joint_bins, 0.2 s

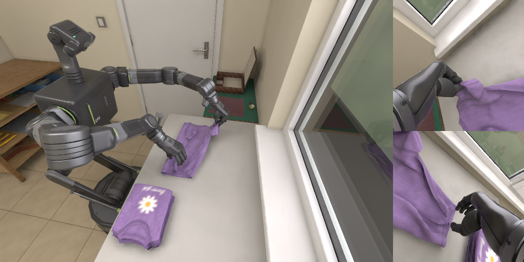R joints 122 31 -124 120 -121 64 -78, 486 -106 102, 1 0 -100, 100 -5 1, 34, tips 15 22 124, 21 71 125, 4 72 126, -13 72 121, -28 74 109. L joints 92 26 -77 69 63 -75 40, 664 147 129, -12 1 -99, -99 5 12, 0, tips 14 -42 124, 21 -51 126, 3 -48 126, -12 -47 122, -28 -49 109. Torso joints 221. Base. Camera 666 -626 749, -12 74 -66, 99 16 1

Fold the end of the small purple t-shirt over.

128 128 128 128 128 128 128 91 128 128 128 128 128 128 128 128 128 128 128 128 128 128 128 123 147 128 167 113 131 150 0 128 128 128 128 128 128 128 128 128 128 128 128 128 128 128 128 128 128 128
